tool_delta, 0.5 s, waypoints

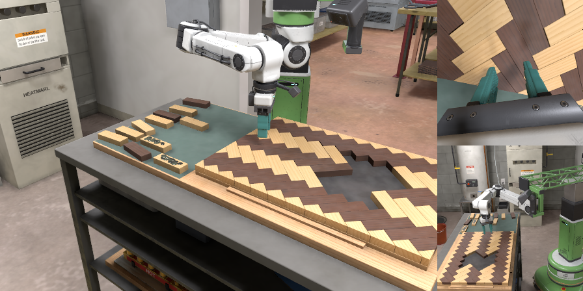R 127 518 1124, 0 100 0, -24 0 -97, 46. Base. Camera 618, -1 45 89, 100 2 0

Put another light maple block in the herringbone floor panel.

R324405505500499536500 B500500500
